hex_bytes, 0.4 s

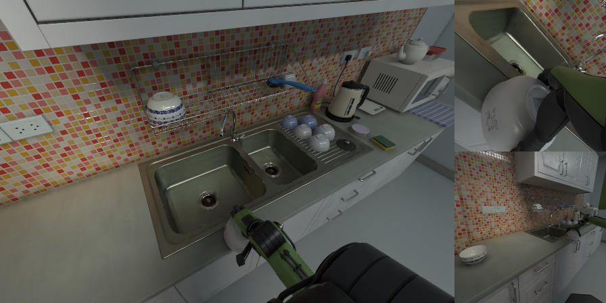R 63 665 297, 14 98 10, -48 -2 87, 96, tips 15 -15 120, 21 121 114, 3 120 116, -13 115 116. Base. Head -29 43. Camera 702, 0 68 73, 100 0 0

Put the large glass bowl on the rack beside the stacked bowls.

7E38827618108008390008008008008008008008087EE8007FF7E1802800800800800800
